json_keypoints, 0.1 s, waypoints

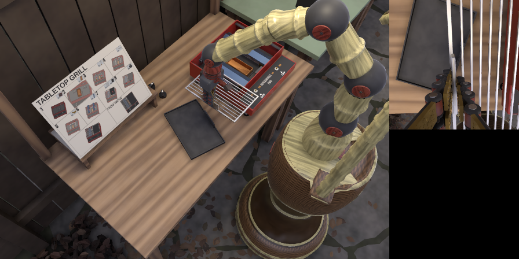R 508 19 1004, 1 0 -100, -23 -97 0, 6. Base. Camera 184 794 2218, 23 -44 -87, -89 -45 0
{"arm": {"points": [507.2, 19.8, 1123.7, 511.3, 31.8, 1003.7, 505.4, 6.7, 1003.7]}, "base": [0.0, 0.0, 0.000]}

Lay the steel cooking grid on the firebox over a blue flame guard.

{"arm": {"points": [487.2, -106.0, 1123.8, 489.6, -95.7, 1003.8, 485.0, -115.7, 1003.8]}, "base": [-0.2, -0.6, 0.000]}
